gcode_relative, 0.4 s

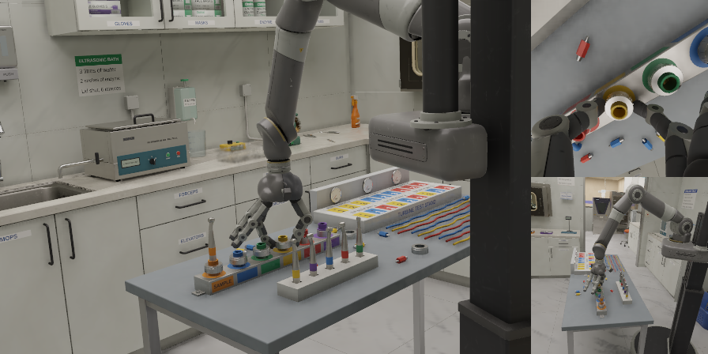R 562 206 882, 0 0 -100, 20 98 0, 36, tips 0 -32 176, 30 121 161, 0 28 178, -30 122 159. Base. Camera -856 693 1338, 94 -30 -19, -31 -95 -6

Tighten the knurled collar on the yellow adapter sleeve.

G91 G1 X0.9 Y-1.2 Z0.1 A0.0 B0.0 C-35.4 S20.4
M100 (thumb) 0.0 6.5 -1.6
M100 (index) 0.0 -11.2 8.0
M100 (middle) 0.0 -7.9 -2.6
M100 (ring) 0.0 -8.6 6.2
